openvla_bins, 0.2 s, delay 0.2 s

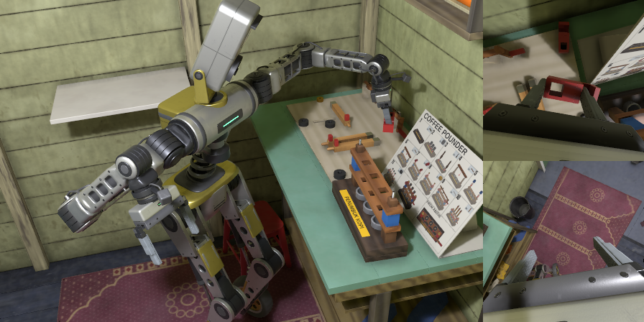R -148 185 1164, 39 88 28, -62 48 -62, 110. L 536 -158 1876, 32 82 48, -27 56 -78, 64. Base. Camera 1162, -7 -82 -57

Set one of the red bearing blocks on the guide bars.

128 128 128 128 128 128 255 118 145 90 130 148 142 124 128 128 128
